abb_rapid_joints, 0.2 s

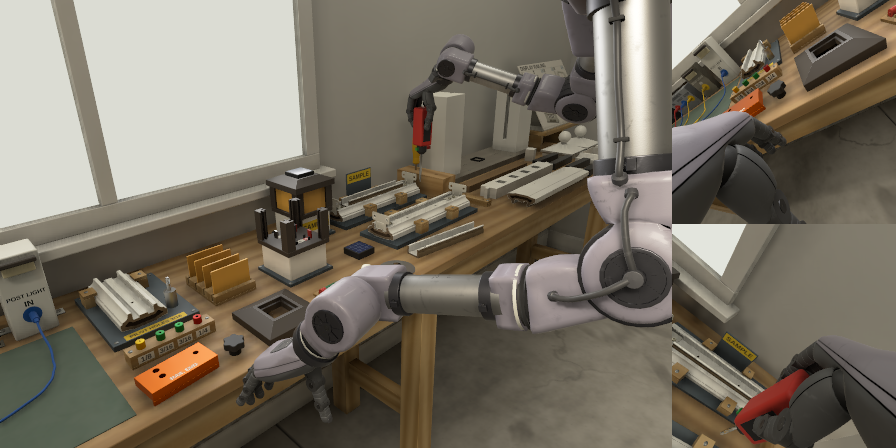R joints 7 38 105 19 -75 24, 512 -498 1010, 1 -10 -100, 95 -30 4, 34, tips 27 21 125, 23 72 126, 5 69 126, -12 63 121, -31 63 110. L joints -19 14 95 13 -38 2, 356 356 745, 0 0 -100, -100 0 0, 96, tips 15 12 123, 26 -105 124, 5 -106 125, -16 -106 122, -40 -102 103. Torso joints 548. Base. Camera -19 795 1264, 50 -78 -37, -85 -53 -4
T_ROB_R: MoveAbsJ [7.3,37.7,104.5,18.6,-75.3,24.3], vmax, fine, tool0;
T_ROB_R: g_MoveTo 34.4;
T_ROB_R: Set_thumb [26.6,21.1,124.5];
T_ROB_R: Set_index [22.7,71.8,126.1];
T_ROB_R: Set_middle [5.0,69.2,125.9];
T_ROB_R: Set_ring [-12.3,63.5,120.8];
T_ROB_R: Set_little [-31.4,63.0,109.8];
T_ROB_L: MoveAbsJ [-19.2,14.1,94.8,12.7,-38.4,1.9], vmax, fine, tool0;
T_ROB_L: g_MoveTo 96.0;
T_ROB_L: Set_thumb [15.0,12.0,123.1];
T_ROB_L: Set_index [25.9,-105.4,124.4];
T_ROB_L: Set_middle [5.0,-106.2,125.3];
T_ROB_L: Set_ring [-16.1,-106.3,121.7];
T_ROB_L: Set_little [-39.7,-102.0,103.2];
Set_torso [548.0];
Set_base [0.0,0.0,0.0];

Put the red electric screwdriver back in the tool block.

T_ROB_R: MoveAbsJ [7.6,44.1,98.2,22.9,-70.4,26.6], vmax, fine, tool0;
T_ROB_R: g_MoveTo 19.0;
T_ROB_R: Set_thumb [24.0,55.3,112.7];
T_ROB_R: Set_index [20.7,49.1,119.3];
T_ROB_R: Set_middle [4.0,59.5,122.4];
T_ROB_R: Set_ring [-11.3,59.6,119.7];
T_ROB_R: Set_little [-31.2,63.0,109.8];
T_ROB_L: MoveAbsJ [-19.2,14.0,94.7,12.5,-38.4,1.9], vmax, fine, tool0;
Set_base [0.0,-0.1,0.0];
